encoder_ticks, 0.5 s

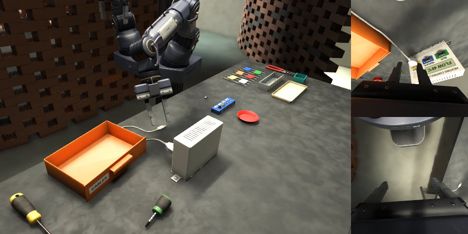R joints -57 24 -18 82 -8 88 40, 377 3 309, 0 0 -100, 0 100 0, 110. L joints 9 53 1 51 -54 58 50, 690 432 119, 28 47 -84, -67 72 18, 36. Torso joints 482. Camera 1270 769 566, -75 -37 -54, -48 88 6
1403,2322,1839,2976,1956,3052,2504,110,2149,2645,2057,2632,1439,2712,2620,36,482

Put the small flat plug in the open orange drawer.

1404,2323,1839,2976,1956,3052,2504,110,2214,2592,2143,2713,1506,2715,2375,36,482
